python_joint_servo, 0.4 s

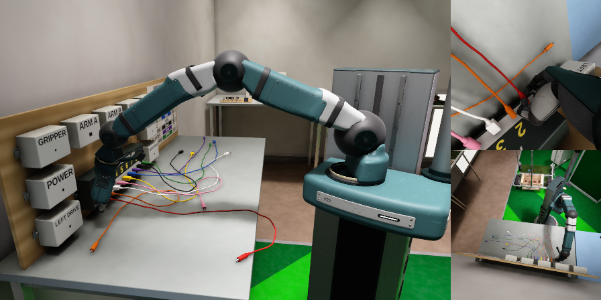R joints 59 58 65 35 -104, 394 -621 61, -28 -67 -69, 69 36 -63, 2, tips 17 34 107, 19 56 108, 7 45 62. Torso joints 635. Base. Camera 814 201 491, -74 -60 -31, -63 78 -1
arm.servo_j([1.025, 1.016, 1.136, 0.615, -1.808])
arm.gripper.move(0.002)
arm.move_thumb(0.017, 0.034, 0.107)
arm.move_index(0.019, 0.056, 0.108)
arm.move_middle(0.007, 0.045, 0.062)
torso.move(0.635)
base.move(0.000, 0.000, 0.000)

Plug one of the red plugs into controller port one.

arm.servo_j([1.026, 1.036, 1.094, 0.650, -1.799])
arm.gripper.move(0.000)
arm.move_thumb(0.019, 0.052, 0.095)
arm.move_index(0.022, 0.038, 0.095)
arm.move_middle(0.007, 0.045, 0.063)
base.move(0.000, 0.000, -0.001)
